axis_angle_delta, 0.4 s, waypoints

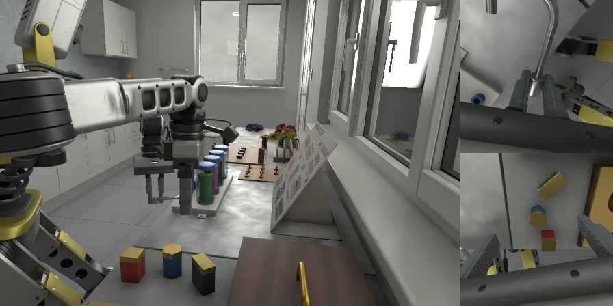R 330 -330 181, 0 0 -100, -30 -95 0, 110. L 304 -56 71, -2 -23 -97, -100 8 0, 18. Base. Camera 186 -909 420, 36 90 -24, 93 -37 3

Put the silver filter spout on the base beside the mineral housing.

right position: 0.0 0.1 0.0
left position: 0.0 1.0 0.4; rotation: -0.72 -0.02 0.69 17.5; gripper: 0.0
